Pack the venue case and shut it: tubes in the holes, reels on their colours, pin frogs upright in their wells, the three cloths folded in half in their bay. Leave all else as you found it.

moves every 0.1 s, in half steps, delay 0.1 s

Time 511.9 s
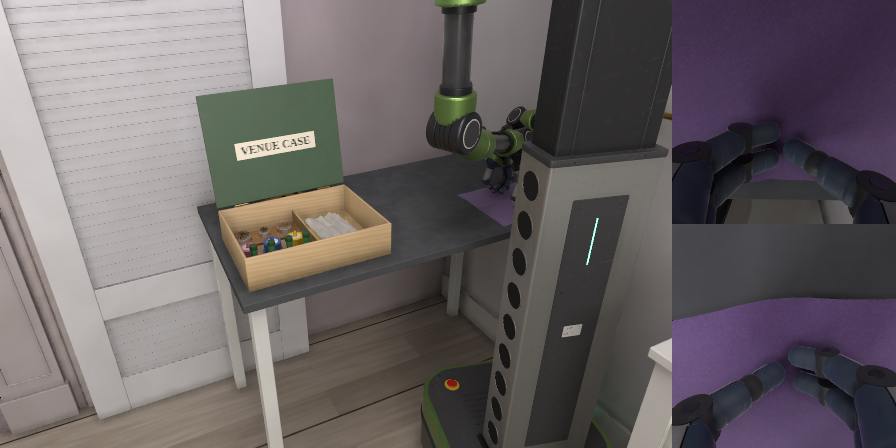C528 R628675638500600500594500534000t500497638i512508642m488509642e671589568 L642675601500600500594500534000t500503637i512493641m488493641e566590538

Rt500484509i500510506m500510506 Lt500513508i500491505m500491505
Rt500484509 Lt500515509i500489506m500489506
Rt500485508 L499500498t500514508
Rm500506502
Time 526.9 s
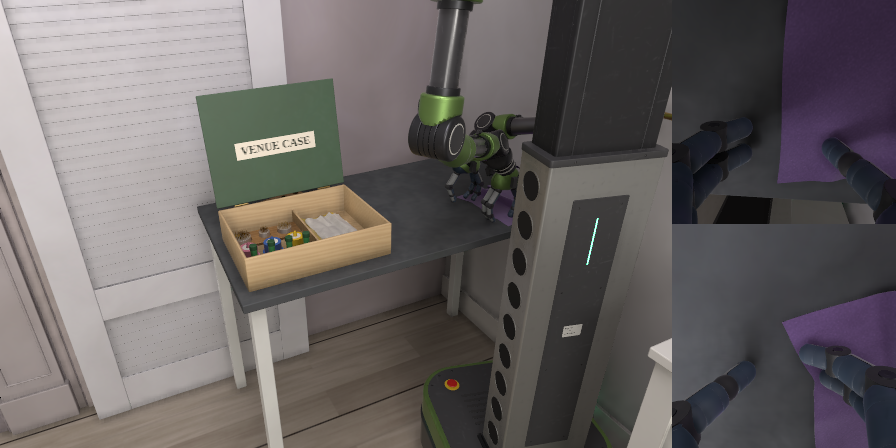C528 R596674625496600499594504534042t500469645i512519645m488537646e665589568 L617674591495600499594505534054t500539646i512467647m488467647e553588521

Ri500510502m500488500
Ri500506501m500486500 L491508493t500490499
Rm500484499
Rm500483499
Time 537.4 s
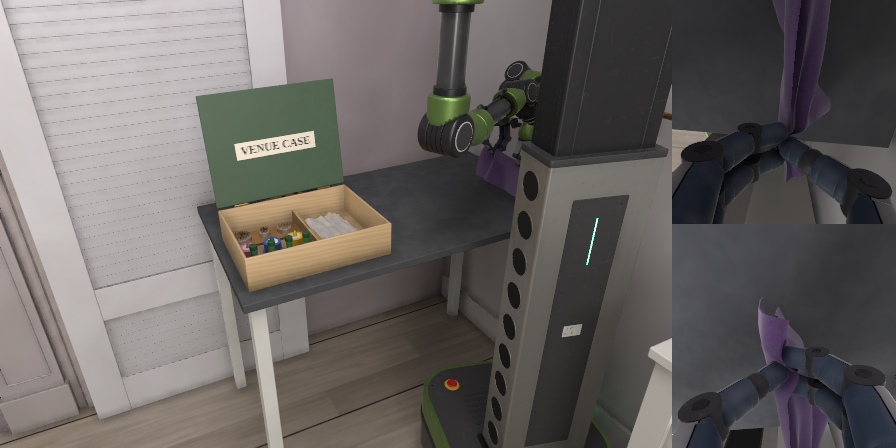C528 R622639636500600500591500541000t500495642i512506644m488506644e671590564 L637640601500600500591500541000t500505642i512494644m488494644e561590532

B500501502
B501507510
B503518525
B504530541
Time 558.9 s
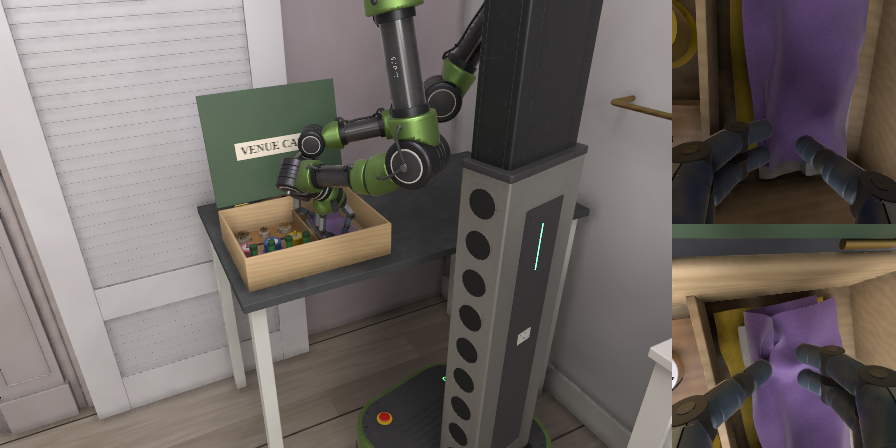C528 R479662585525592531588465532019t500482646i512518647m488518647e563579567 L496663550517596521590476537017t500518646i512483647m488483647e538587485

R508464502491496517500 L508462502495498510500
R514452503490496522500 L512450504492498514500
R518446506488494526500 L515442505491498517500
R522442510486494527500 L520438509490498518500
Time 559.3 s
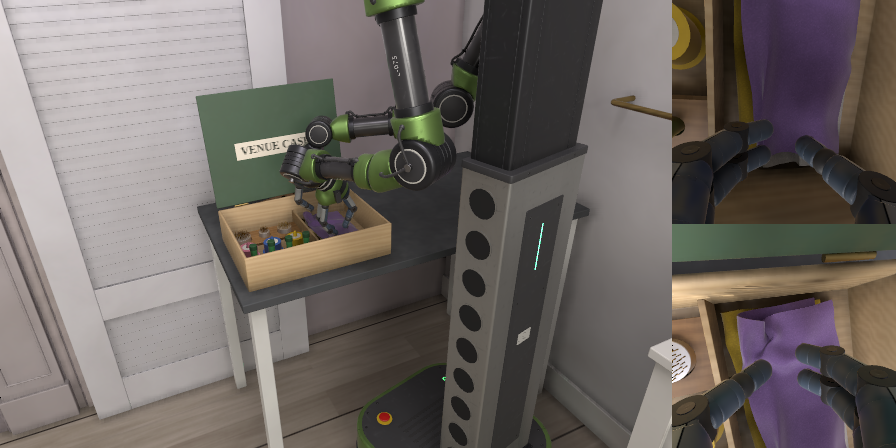C528 R480656585515595527591476535019t500482646i512518647m488518647e571582567 L497656551510598517591483538017t500518646i512483647m488483647e540586482

R527442514486494527500 L522440510490498518500
R530446515487496524500 L524448513489498516500
R527454514489496521500 L523456512489498513500
R522466510492496514500 L518466510492498510500
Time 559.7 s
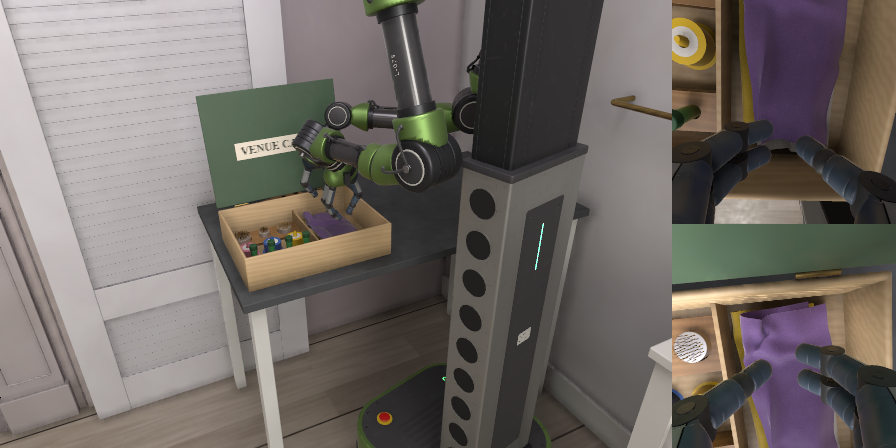C528 R484646587499598519592494539019t500482646i512518647m488518647e584587568 L500647553500599511592496540017t500518646i512483647m488483647e540585475

R516478507495498510500 L513476506
hold
hold
hold
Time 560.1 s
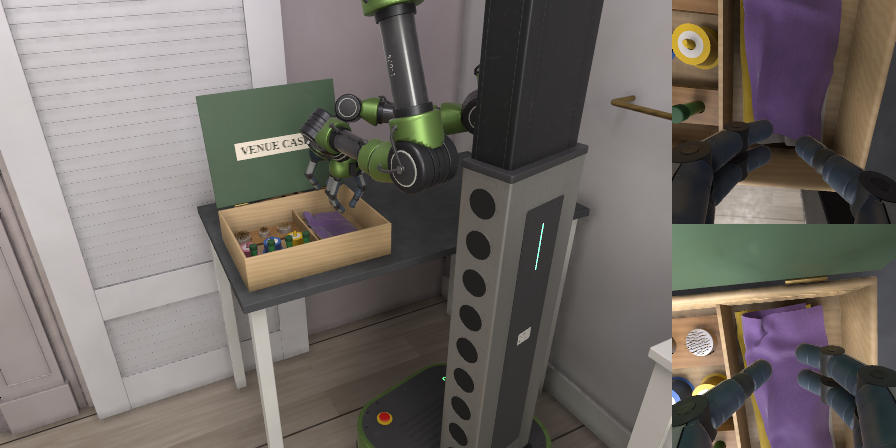C528 R486643589493598516591500540019t500482646i512518647m488518647e591588568 L502643554497600508591500541017t500518646i512483647m488483647e538584472

R505494501498500501500t500496500i500503500m500503500 L497496502501498502500t500504500i500497500m500497500
R512486504493502504500t500489500i500510500m500510500 L487492506502496503500t500511500i500489500m500489500
R522474510486506508500 L469486511503490505500
R532464514479510512500 L454480513506486506500
R539452518472514515500 L438476514508480505500
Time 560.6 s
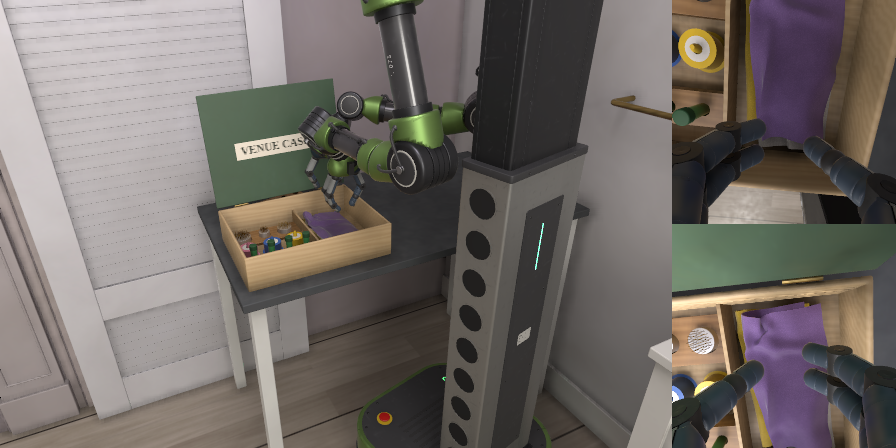C528 R488641589491599513592504539034t500473646i512525647m488525647e593589568 L500642555495599509590500543033t500526646i512475647m488475647e538585473

R544446523468514517500 L428472513509478507500
R545444524466516518500 L420470511508474509500
R547444523466516521500 L417470506508474509500
R547446523465516519500 L416470499508474509500
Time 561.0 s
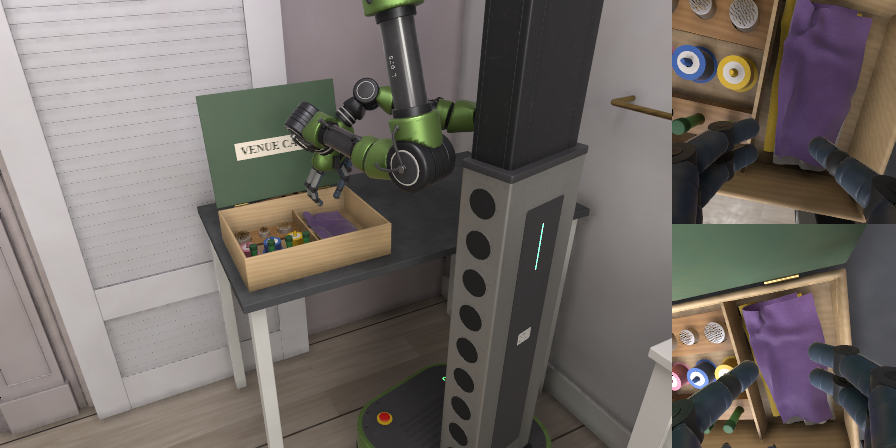C528 R494633593481598496594519530039t500471646i512527647m488528647e600590567 L488638557491599513584501554039t500529646i512472647m488472647e538586479

R547446523466516521500 L417472494507474508500
R545448524465516519500 L418472488505474509500
R545452524465516519500 L416472485505474509500
R544452530465516519500 L418472480505474509500
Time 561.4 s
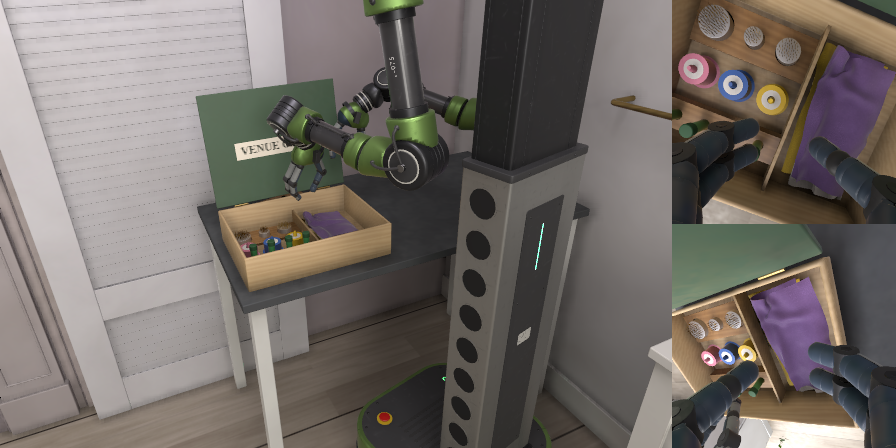C528 R502623596468592479592535515040t500471646i512527647m488528647e607590564 L473633557484598515575502566039t500529646i512472647m488472647e537587485

R544454534465516519500 L418472477505474509500
R544454539466516521500 L421474470505474509500
R544454541466516521500 L423474465505476509500
R539456542466516521500 L424476459504476507500
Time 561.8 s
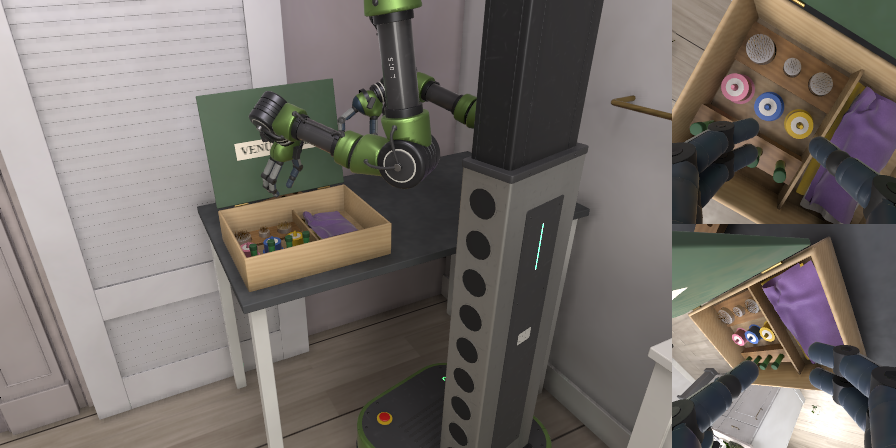C528 R509615602455582464588547497040t500471646i512527647m488528647e610590562 L458628554478596515564502577039t500529646i512472647m488472647e534589490

R536456544465516519500 L427476456501474506500
R530458542465516519500 L427480453501474506500
R526458543465516519500 L430482449501474506500
R518462538465516519500 L432484445503474505500
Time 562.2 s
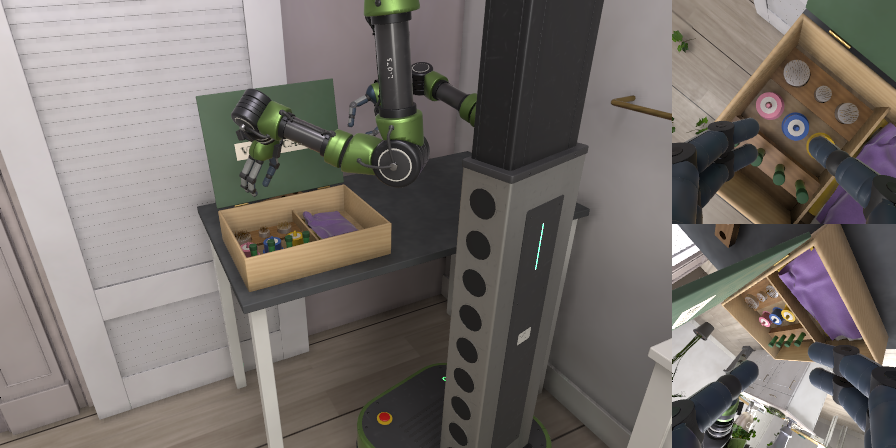C528 R515607609442567453581555478040t500471646i512527647m488528647e610590561 L445624547472595514551503586039t500529646i512472647m488472647e530589494

R512462535466516521500 L436486440502474503500
R504464530467516520500 L438488437502474503500
R499464526466516521500 L441490433502474503500
R495464526465516519500 L443492429501474502500
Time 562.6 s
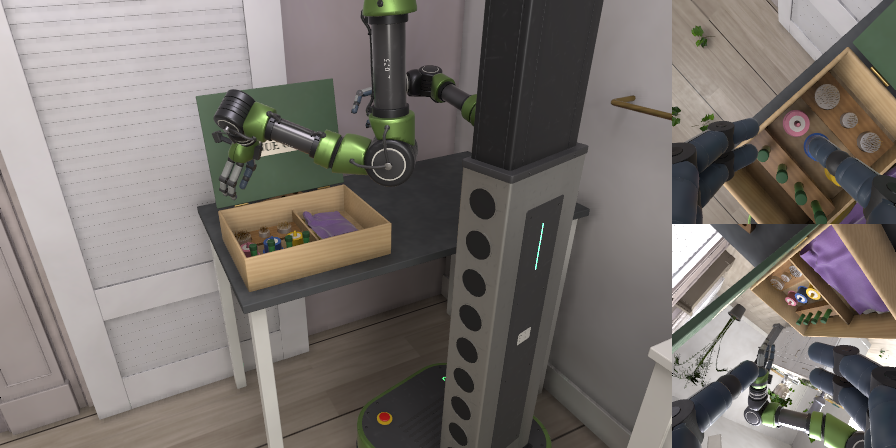C528 R517600616430549447571558459040t500471646i512527647m488528647e609590562 L433622537469594511538502593039t500529646i512472647m488472647e526590497

R493464527465516519500 L445492428501474502500
R490464530465516519500 L450494425501474502500
R489466528466516521500 L452496424503474501500
R488468531466516521500 L457500421502474499500
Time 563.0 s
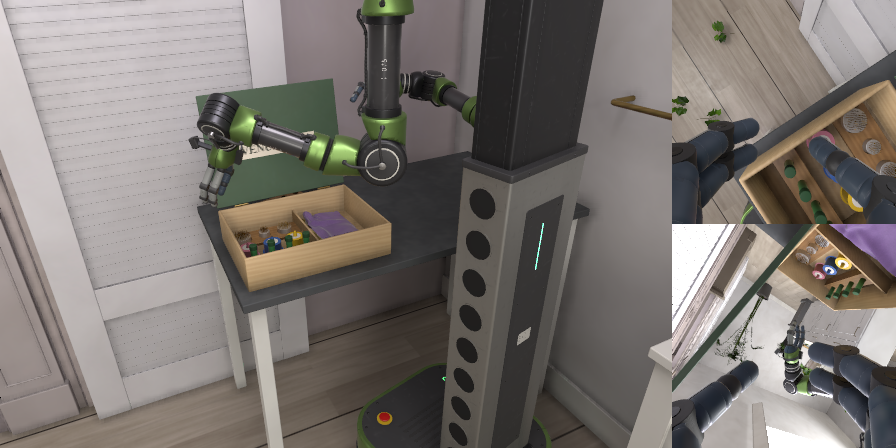C528 R515594620421529446560555441040t500471646i512527647m488528647e609590563 L423621525466594507523501597039t500529646i512472647m488472647e521590498

R488468531466516521500 L460500419502474499500
R487468533466516521500 L466502416502474499500
R485470533466516521500 L468502416502474499500
R485472533466516518500 L472504419502474496500
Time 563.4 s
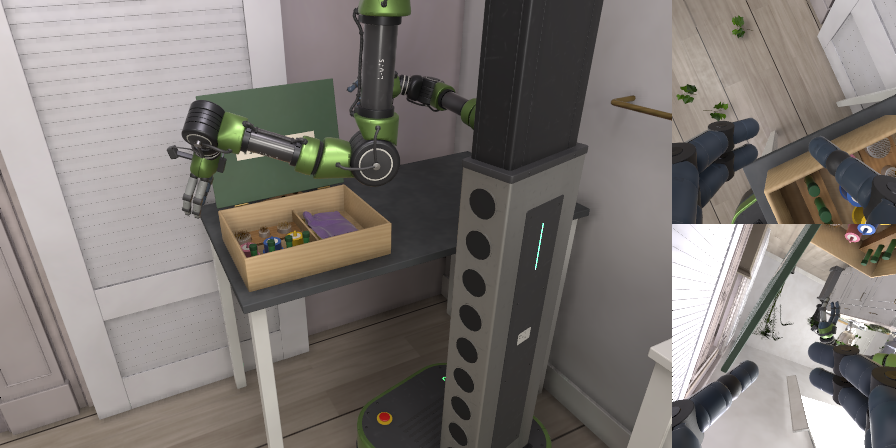C528 R513588626414508450547547426040t500471646i512527647m488528647e608590564 L415621511466594504508499600039t500529646i512472647m488472647e516590498

R485474530468516517500 L478504425502476496500
R489478525473514514500 L484504435502480499500
R492482521479510512500 L489502446502486499500
R495488515486508508500 L493502462500490500500
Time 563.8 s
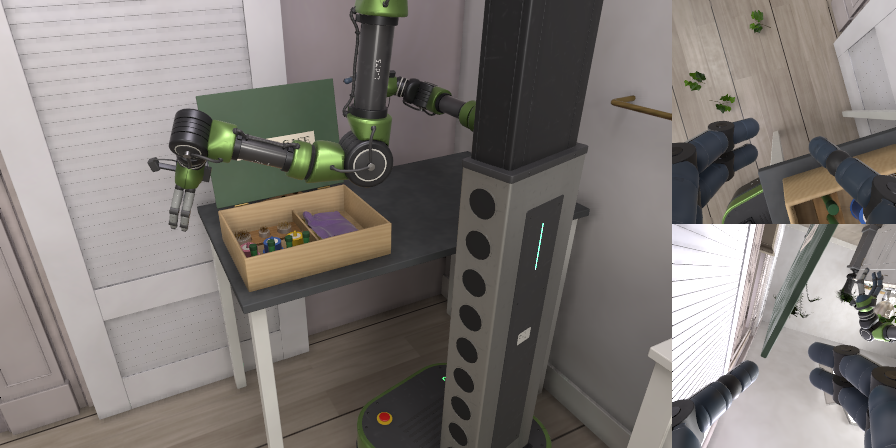C528 R510583632410490458536537414040t500471646i512527647m488528647e608590564 L411622498468595501493497600039t500529646i512472647m488472647e512590497

R497492511491506505500 L497500476500494500500
R500494504495504503500 L500500488500496500500
hold
R502498499
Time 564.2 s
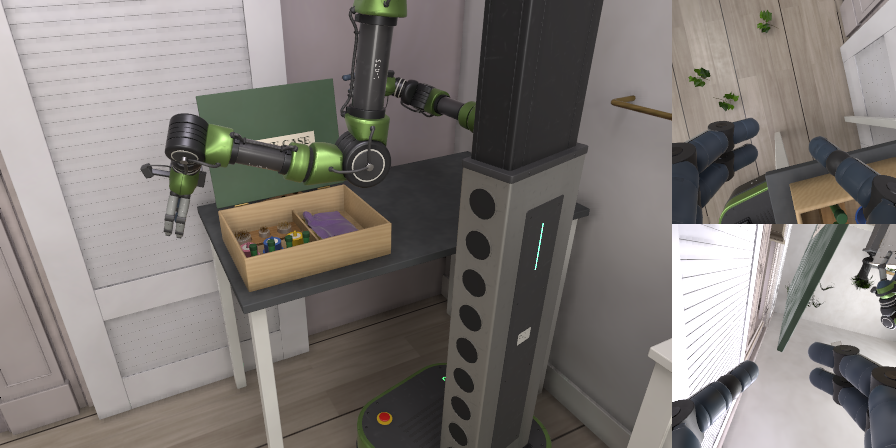C528 R508581634409484463531532410040t500471646i512527647m488528647e608590564 L410623493468595500489496599039t500529646i512472647m488472647e511590496

hold
hold
R499498498t500503499i500498499m500497499
R495498496t500506499i500495499m500494499
R488498491497498499500t500502499i500498499m500497499
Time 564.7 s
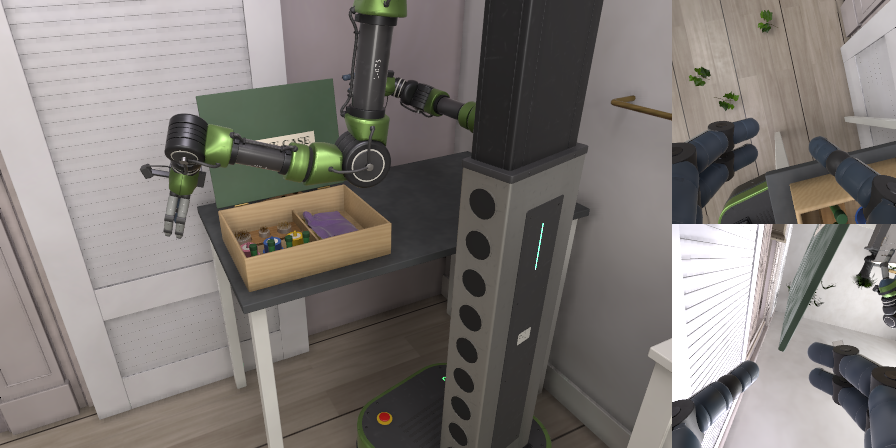C528 R508581634409483463531532410037t500472645i512527646m488526647e608590564 L409623493468595500488496599039t500529646i512472647m488472647e511590496

R478500487495498499500t500505499i500496499m500495499
R469498484491498496500t500499500i500501500m500501500
R464498482491498496500t500499501i500501501
R463498481491498496500
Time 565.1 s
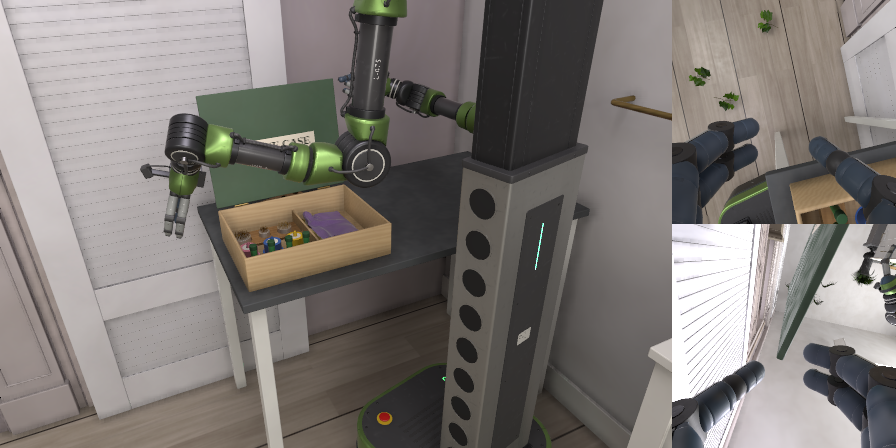C528 R504581632409483463532528409031t500475645i512524646m488523646e608590565 L409623493468595500488496599039t500529646i512472647m488472647e511590496

R463498481491498496500
R464498482491498496500
R466498483492500495500
R473498486493500497500
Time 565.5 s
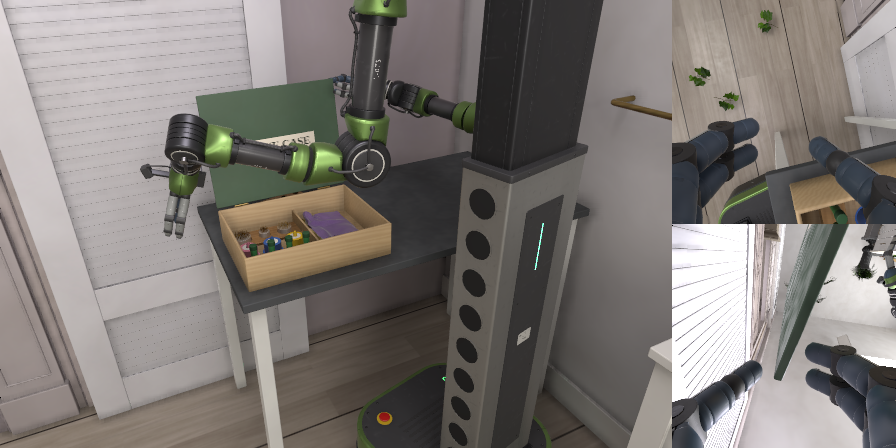C528 R497581629409483462534522409034t500474646i512525647m488524646e607590566 L409623493468595500488496599039t500529646i512472647m488472647e511590496

R478498487
R486498492497500499500
R491500493497500499500
hold
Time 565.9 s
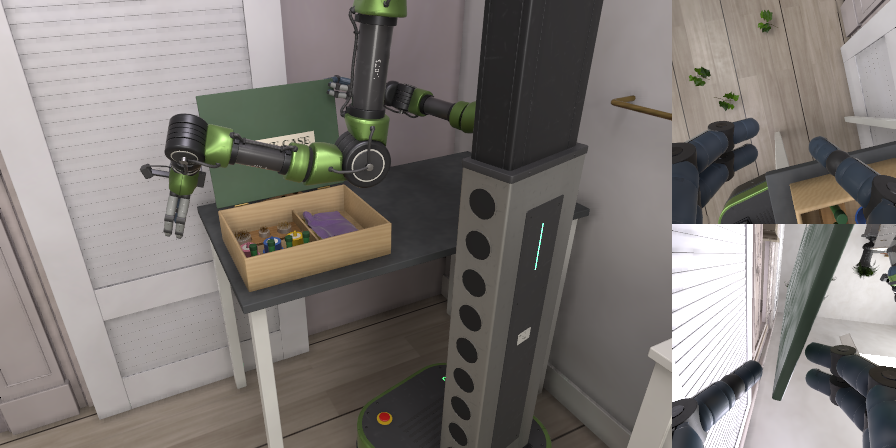C528 R493581627409483463534519408034t500474646i512525647m488524646e606590566 L409623493468595500488496599039t500529646i512472647m488472647e511590496

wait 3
R502498499
Rt500505500i500495500m500496500
hold
Rt500505500i500495500m500496500
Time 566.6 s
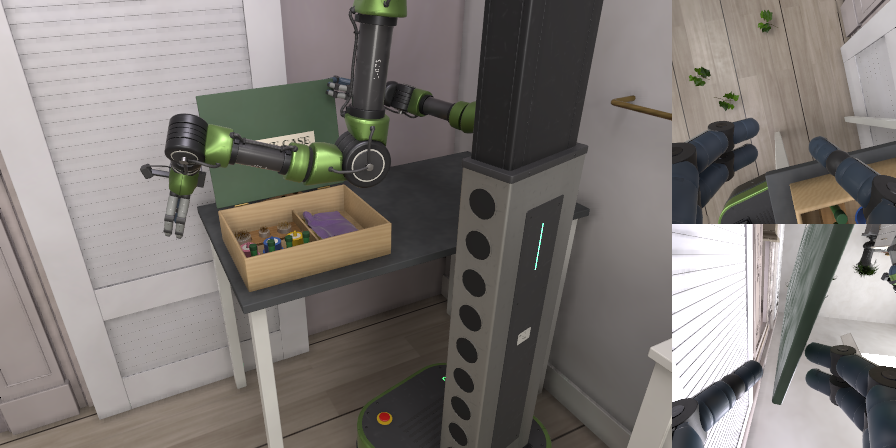C528 R492581627409483463534519408032t500475646i512524647m488524646e606590566 L409623493468595500488496599039t500529646i512472647m488472647e511590496

Rt500505500i500495500m500496500
Rt500502500i500499500m500499500
Rt500505498i500496499m500496499
Rt500502499i500498499m500499500
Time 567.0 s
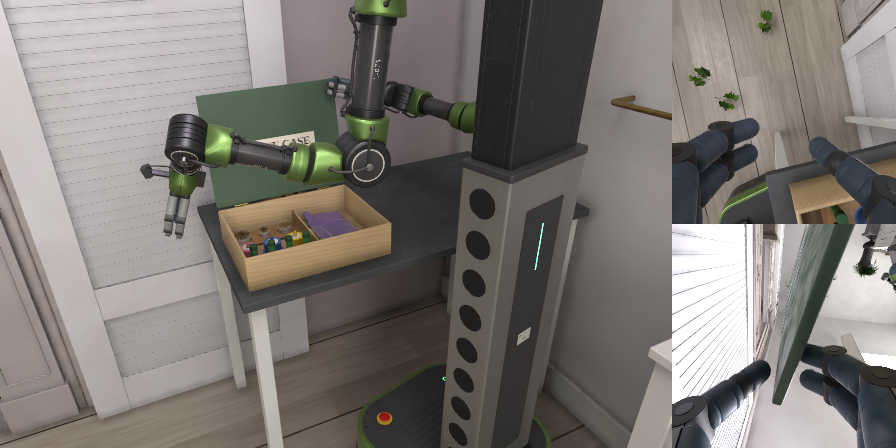C528 R492581627409483463534519408020t500482645i512518647m488519646e606590566 L409623493468595500488496599039t500529646i512472647m488472647e511590496

Rt500505498i500496498m500497499
Rt500508497i500494498m500495498
Rt500509497i500493498m500494498
Rt500506498m500495499
Rt500501500i500496499m500499500
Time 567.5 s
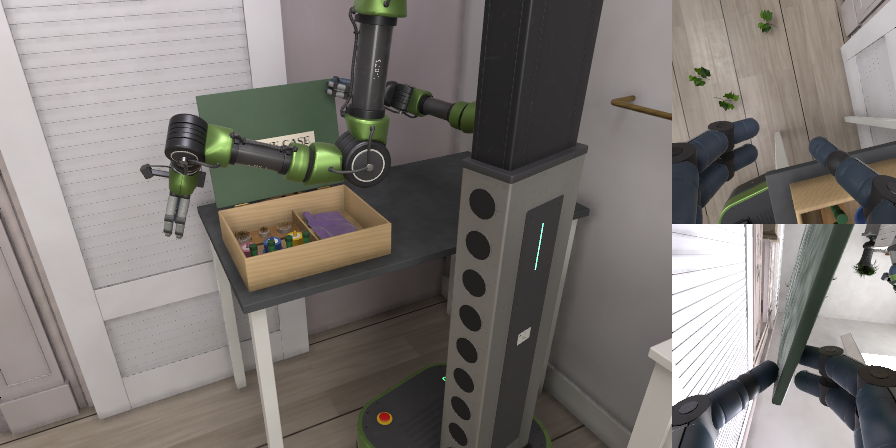C528 R492581627409483463534519408010t500488643i512515645m488514644e606590566 L409623493468595500488496599039t500529646i512472647m488472647e511590496

Rm500501501
Rt500499501i500497500m500502501
Rt500499501i500498500m500503501
Rt500499501
R503498498i500499500m500501500 L502498499
R504498495503498501500t500501500i500500499m500499500
R505496490t500499499i500502500m500500499
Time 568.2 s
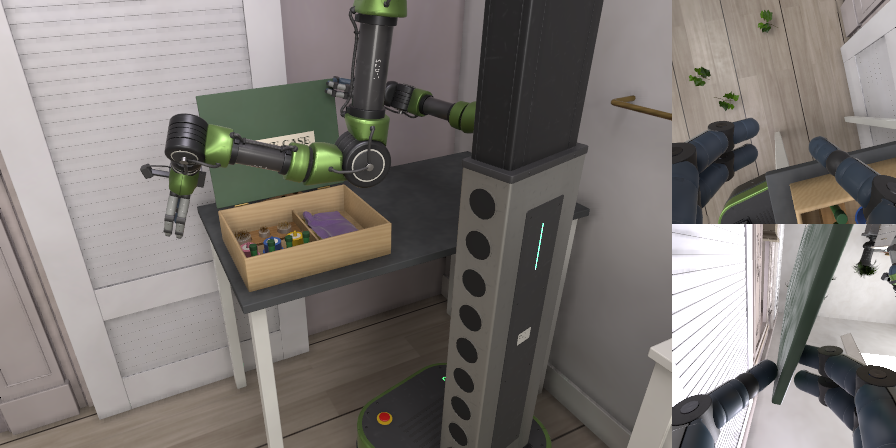C528 R492581627409483463534519408012t500486644i512516646m488515645e606590566 L409623493468595500488496599039t500529646i512472647m488472647e511590496

R509494483507498503500t500498499i500503500m500501500
R514492473509498504500t500499499i500502500
R519492465513496506500
R523492456516494507500
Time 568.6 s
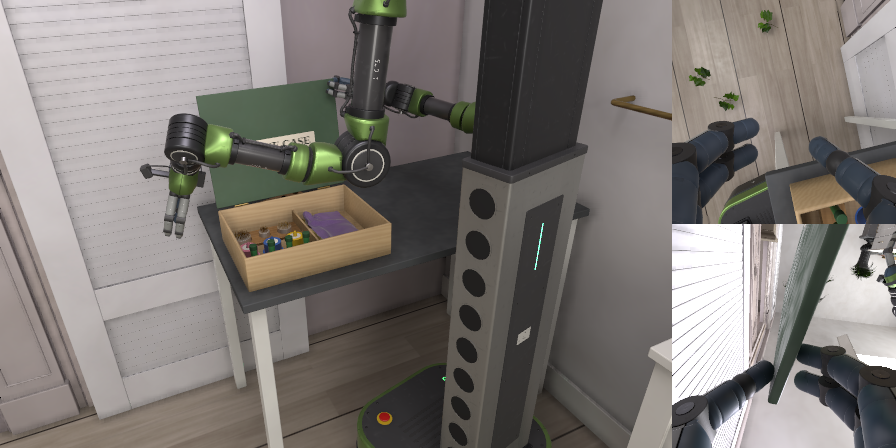C528 R493580625409483461535522409016t500484644i512518646m488515645e607590565 L409623493468595500488496599039t500529646i512472647m488472647e511590496

R525492452519494508500
R526494450520494506500
R525494448520494506500
R526496447520494506500
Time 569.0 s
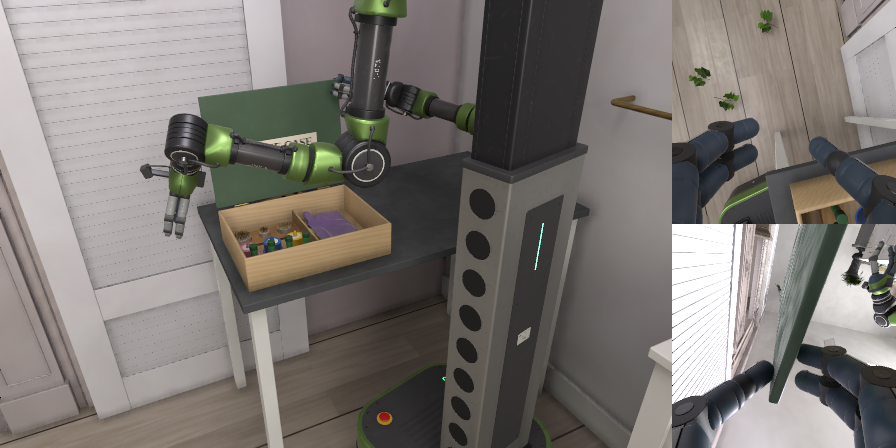C528 R496579617411485457537532413016t500484644i512518646m488515645e610590561 L409623493468595500488496599039t500529646i512472647m488472647e511590496

R526498447520494506500t500501500
R526502447519494508500
R526504447520494506500t500502500
R526504447520494506500
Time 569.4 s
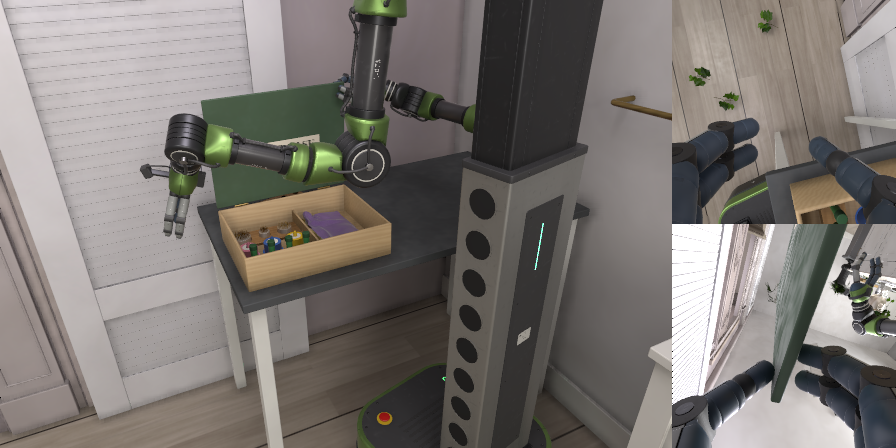C528 R500579608413487453538544418015t500484644i512518646m488515645e614590557 L409623493468595500488496599039t500529646i512472647m488472647e511590496

R527506448520496506500
R526508447519494505500
R525510448519494505500
R526512450519494505500t500499500
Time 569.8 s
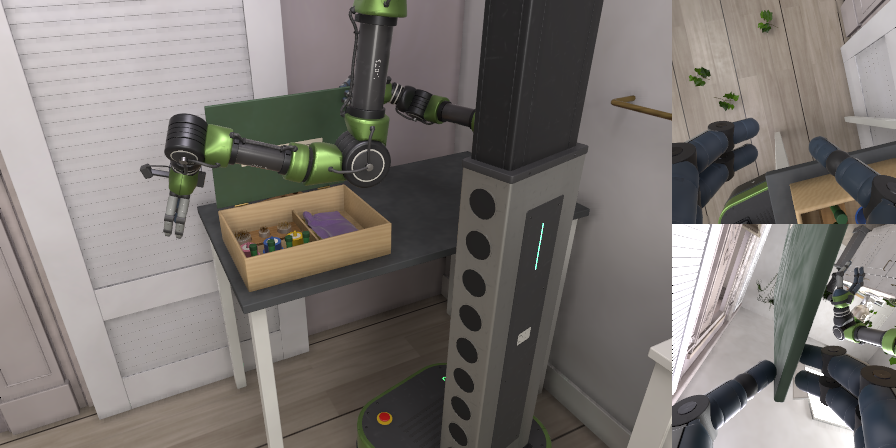C528 R504580599415490449539554425014t500485644i512518646m488515645e619589553 L409623493468595500488496599039t500529646i512472647m488472647e511590496

R526516450520496506500
R527518448520496506500
R525518448522496505500
R526520450521496504500t500497501m500502501
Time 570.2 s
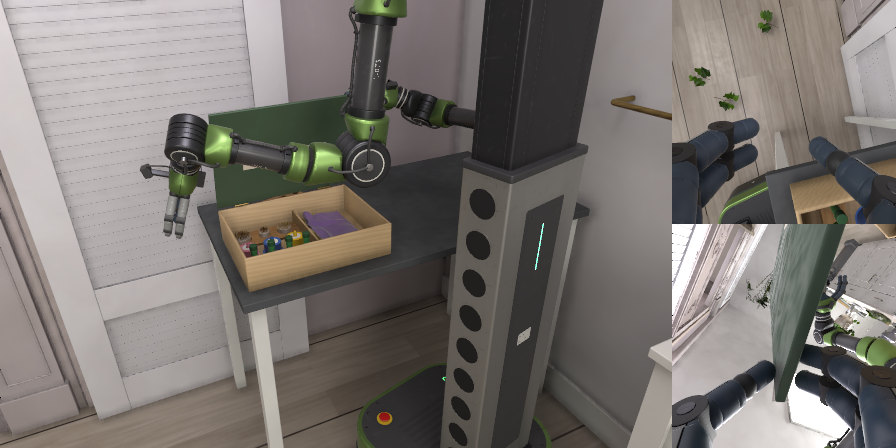C528 R508583590416494446539564433015t500485644i512518646m488515645e623588549 L409623493468595500488496599039t500529646i512472647m488472647e511590496

R524524451521496504500t500496501i500501501m500503501
R523524453519496505500
R521524457516496504500
R517520466514496503500
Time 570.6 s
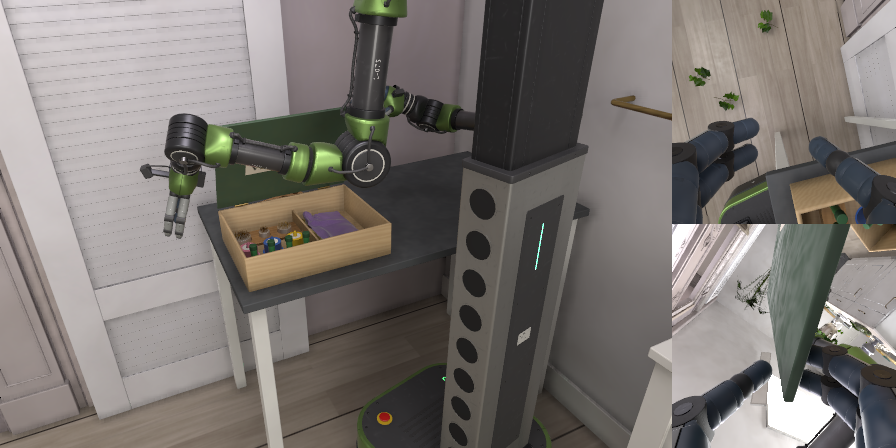C528 R512587581417499444539573443020t500481645i512519647m488518646e628586546 L409623493468595500488496599039t500529646i512472647m488472647e511590496

R513514476511498503500
R510508485
hold
Ri500499499
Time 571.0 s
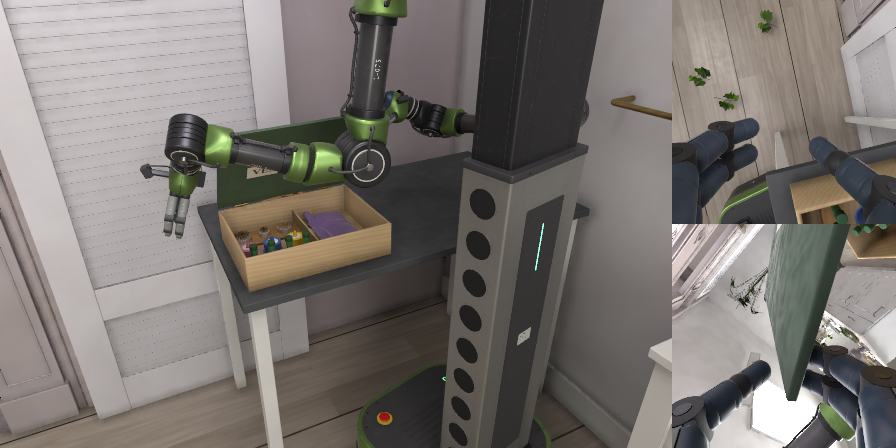C528 R514590577418502443538577449021t500481645i512520647m488518646e631585544 L409623493468595500488496599039t500529646i512472647m488472647e511590496

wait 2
R503502498503498501500i500498499
R507506491504498500500
R511512484508498502500
R515518475513500502500i500498500
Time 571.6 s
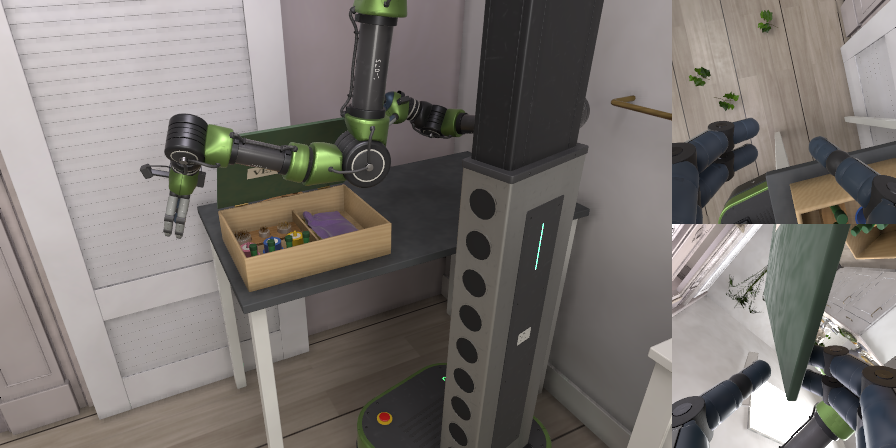C528 R515591576419503442538578450021t500481645i512520646m488518646e631585544 L409623493468595500488496599039t500529646i512472647m488472647e511590496

R517526466515498502500
R520530460518498503500
R520534460518498503500
R520536460521498504500
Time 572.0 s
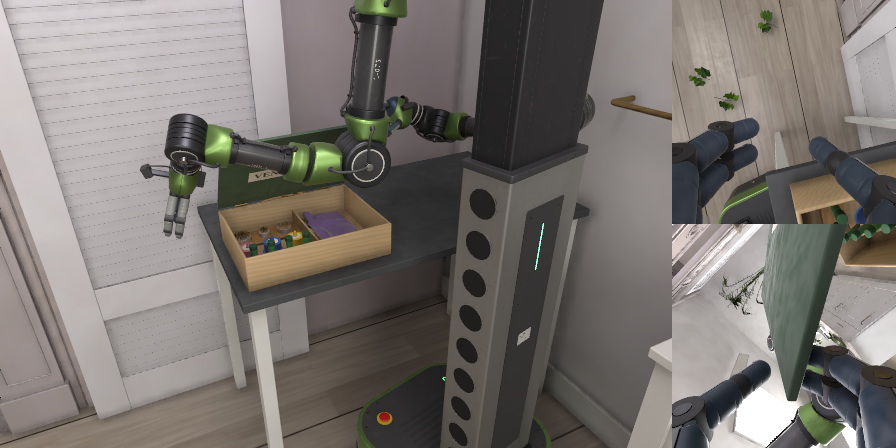C528 R517595571419507442538582457021t500481645i512519646m488518646e634584543 L409623493468595500488496599039t500529646i512472647m488472647e511590496

R518538461521498504500
R518540461521498504500
R519540463521498504500
R519542465521498504500
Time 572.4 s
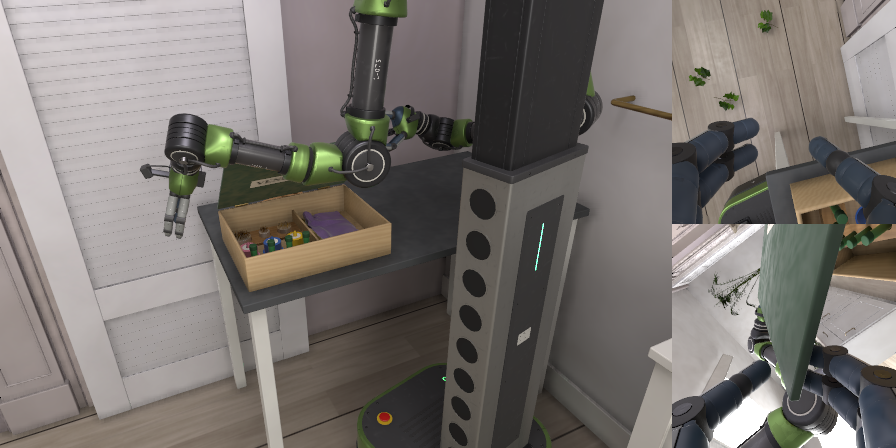C528 R520601564419512442536587468021t500481645i512519647m488518646e638583542 L409623493468595500488496599039t500529646i512472647m488472647e511590496

R519544465520498502500
R517546466520498502500
R516546469520500502500
R515546470521500504500i500497499
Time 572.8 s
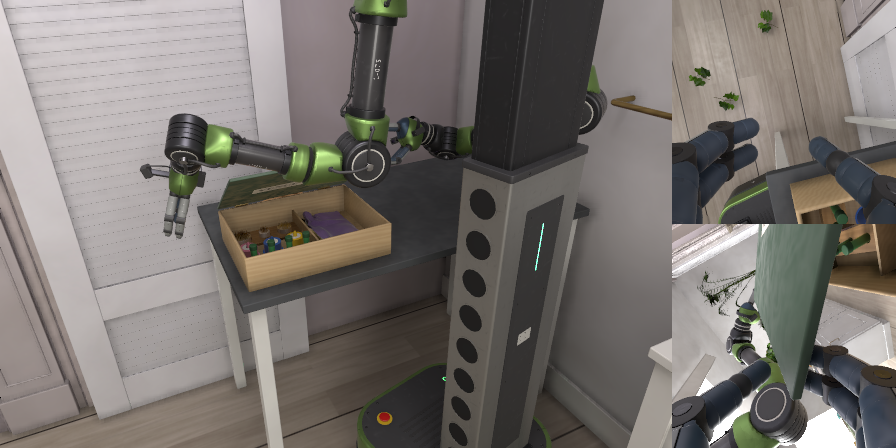C528 R523609558419518444535591479021t500481645i512520647m488518646e641582543 L409623493468595500488496599039t500529646i512472647m488472647e511590496

R514548473521500504500
R514550473521500504500
R515550475520500502500
R513550476520500502500
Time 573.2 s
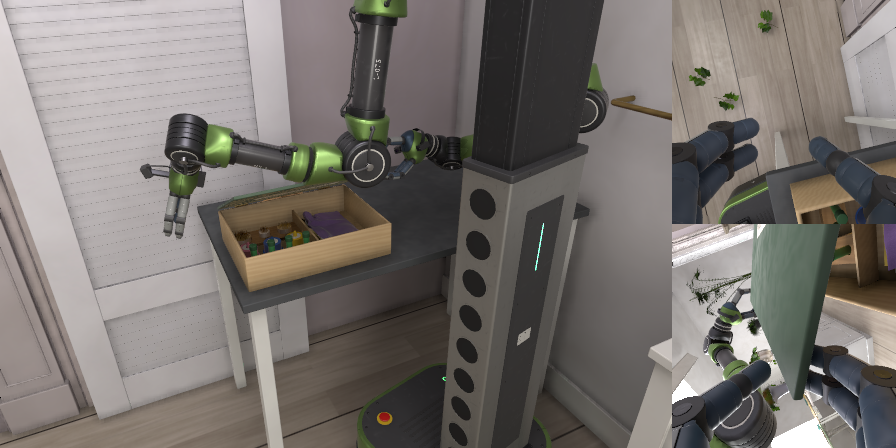C528 R525618553419523446533594490021t500481645i512520647m488518646e643581545 L409623493468595500488496599039t500529646i512472647m488472647e511590496

R513550476520500502500
R513550476521500504500
R514548473520500502500
R516544472518502503500i500496499
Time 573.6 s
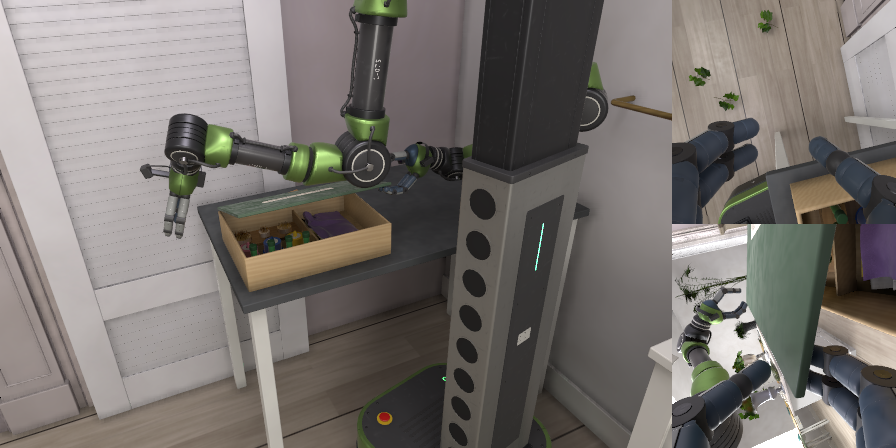C528 R527627548418528450532595501021t500481645i512520647m488518646e645581548 L409623493468595500488496599039t500529646i512472647m488472647e511590496

R513538476515502502500
R513530478513502502500
R508522486
R505514490505500501500
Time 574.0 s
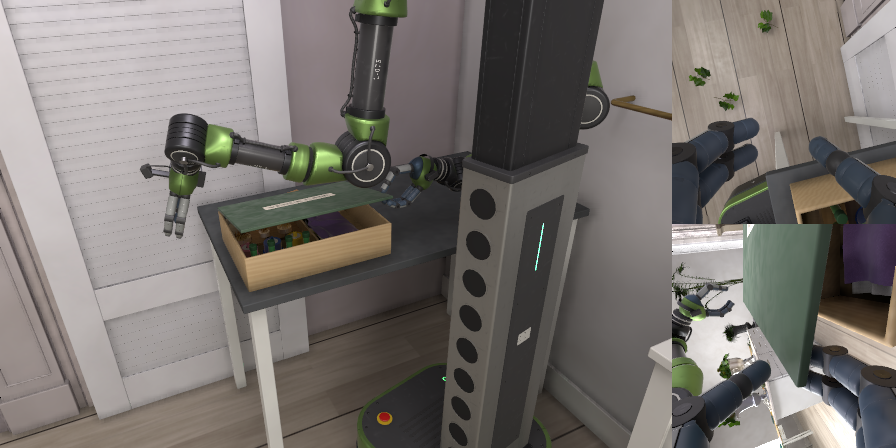C528 R529634544417532454531595510021t500481645i512519647m488518646e646581552 L410622493468595500488496599039t500529646i512472647m488472647e511590496

hold
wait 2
R502500499
R502502496502500499500
R503506493502500496500
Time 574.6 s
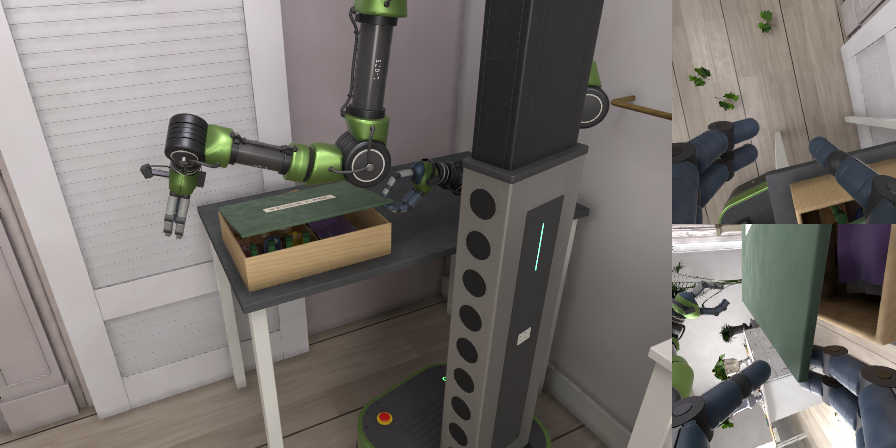C528 R529636543417533454530594512021t500481645i512519647m488518646e646582554 L409623493468595500488496599039t500529646i512472647m488472647e511590496

R505510492504502495500
R505516490
R505518490505504497500i500496498
R505520490505504497500
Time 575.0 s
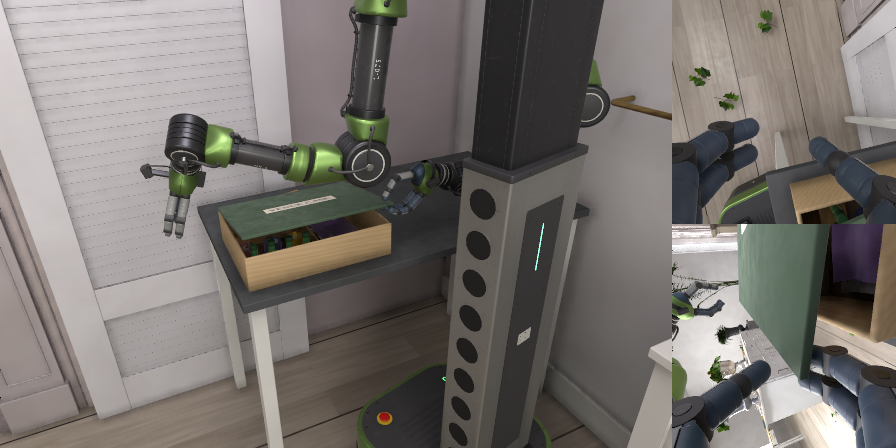C528 R529638542418535455532594514021t500481645i512519647m488518646e647581555 L409623493468595500488496599039t500529646i512472647m488472647e511590496

R505520490506504494500
R505522490506502494500i500497499
R505522492506502494500
R502522496507504496500
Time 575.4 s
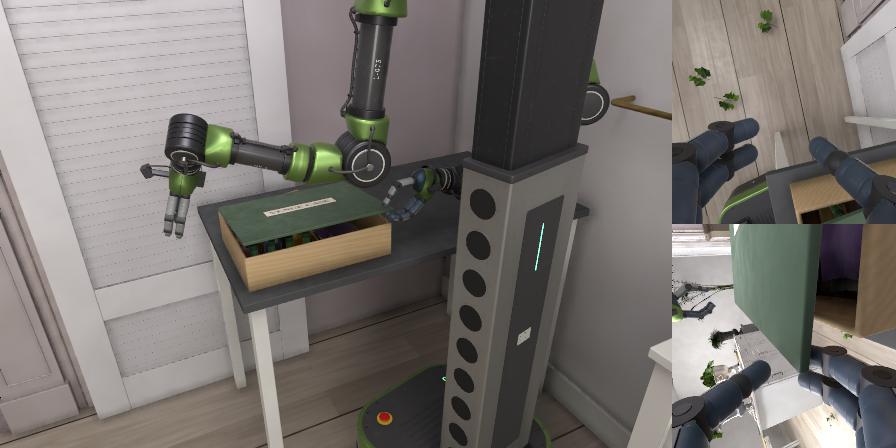C528 R530642540418539458535592516020t500481645i512518646m488518646e648581560 L409623493468595500488496599039t500529646i512472647m488472647e511590496

R502522496507504496500
R501522497507504496500i500498500
R501522497505504497500
R502524499505504497500
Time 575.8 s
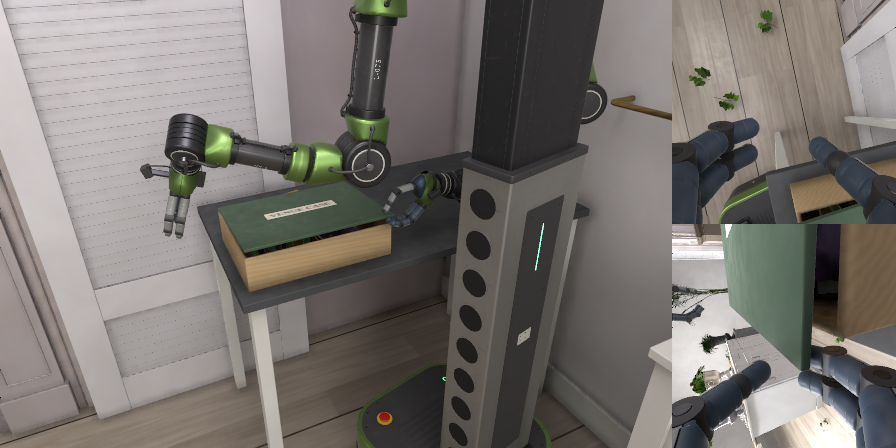C528 R530646540418542462538591519020t500481645i512519646m488518646e648582562 L409623493468595500488496599039t500529646i512472647m488472647e511590496

R502522499507502500500
R502522499
R502520499507500503500
R502516499507500503500
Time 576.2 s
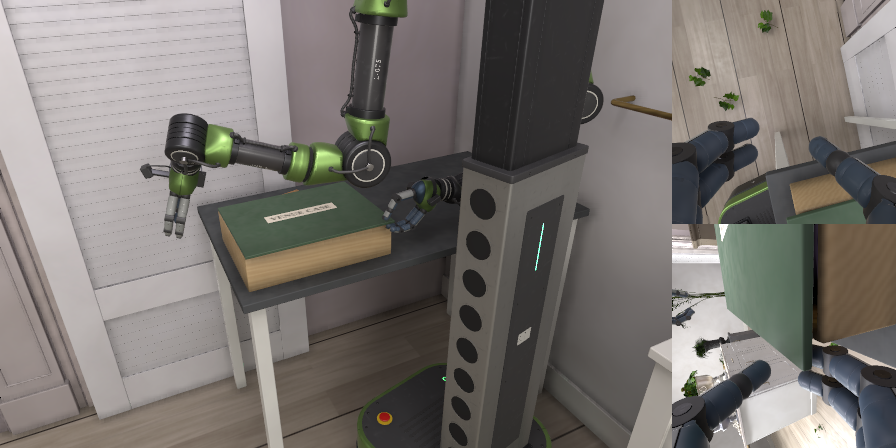C528 R530650539418544464539590521021t500481645i512519647m488518646e646582564 L410622493468595500488496599039t500529646i512472647m488472647e511590496

R502514499
R502510499504500502500
Ri500499500
R502502499i500502500m500501500
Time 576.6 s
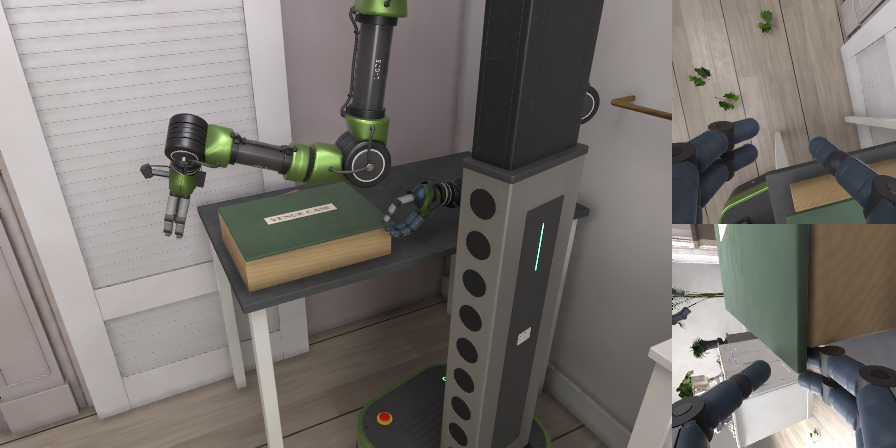C528 R530653539417544466538590524020t500481645i512517646m488518646e644583565 L410622493468595500488496599039t500529646i512472647m488472647e511590496

Rt500499501
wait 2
R505500501t500491500i500510501m500509501 Lt500508500i500493500m500493500
R510500501t500483500i500518501m500518501 Lt500516500i500484500m500484500
R519500505500498500500t500476500i500525501m500524501 Lt500519500i500481500m500481500
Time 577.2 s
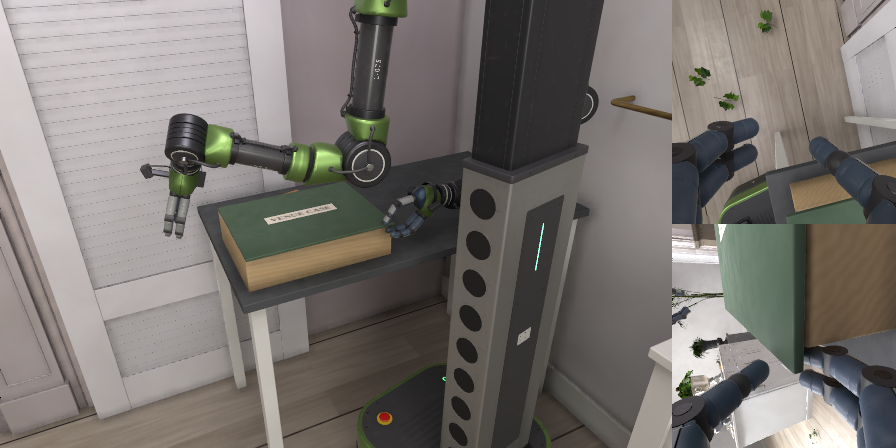C528 R530653539417544466537590524025t500478646i512520646m488520646e644583565 L410623493468595500488496599042t500530646i512471647m488471647e511590496

R528500509t500479500i500522500m500522500
R540500516500496500500
R546498522500494500500m500507499
R542496531502492499500
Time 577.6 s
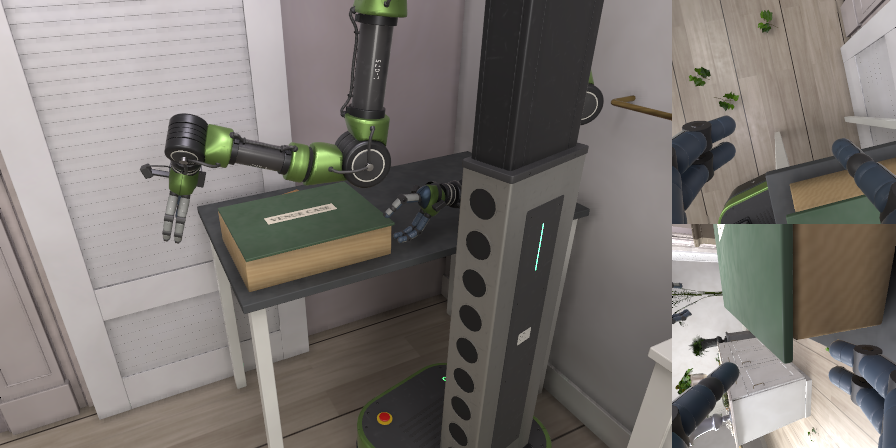C528 R534653541417544465537590525075t500453646i512546647m488545647e647582562 L409623493468595500488496599078t500548646i512453647m488453647e511590496

R533494539502492496500
R523494547503490493500
R512490556504490491500
R506490564507492489500
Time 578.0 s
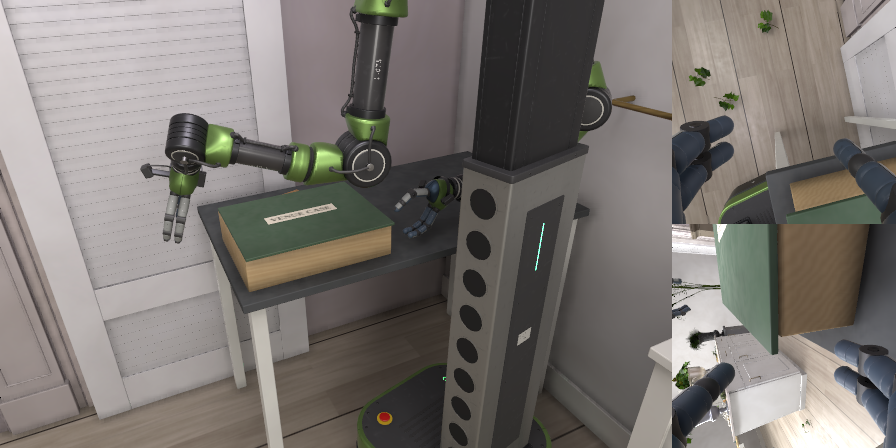C528 R540652547419545462537589527079t500451646i512548647m488548647e644581543 L410622493468595500488496599079t500549646i512452647m488452647e511590496

R503486571509494488500
R504486572508494486500
R507484570508496486500 L503498501
R507482570508496486500
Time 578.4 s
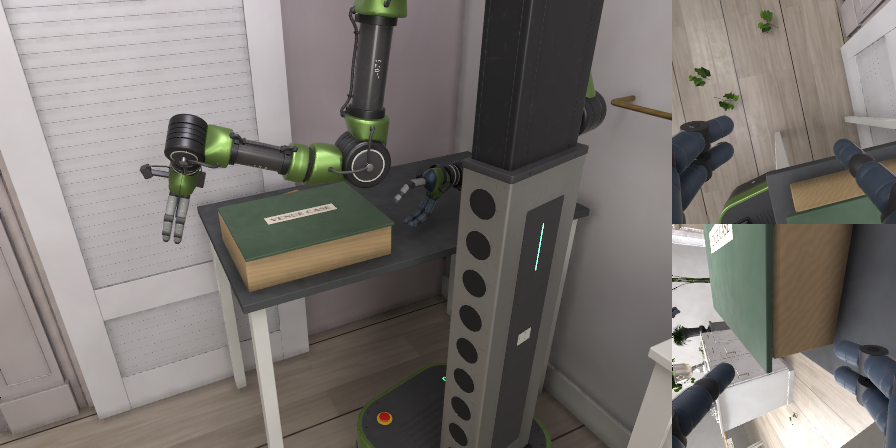C528 R541650558424552461542585533079t500451646i512548647m488548647e632582533 L409623493468595500488496599079t500549646i512452647m488452647e511590496

R508480568510498485500
R506478569510498485500
R507478566511498484500
R505476567511498484500
